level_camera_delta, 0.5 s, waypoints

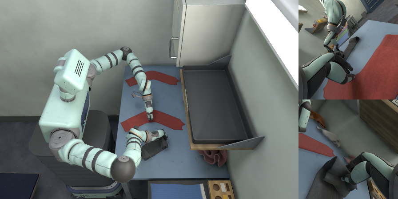R 56 1013 549, 39 91 11, 88 -40 25, 6, tips 11 24 105, 18 42 105, 2 44 108. L -26 1031 702, 4 99 -13, -28 14 95, 9, tips 13 -29 104, 18 -50 105, 3 -50 105. Base. Camera 1072, -2 77 63, 100 2 0

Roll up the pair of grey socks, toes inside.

R486501503509486473494t507541479i497476485m503481488 L500500500500501500501t500500500i500500500 B500500500
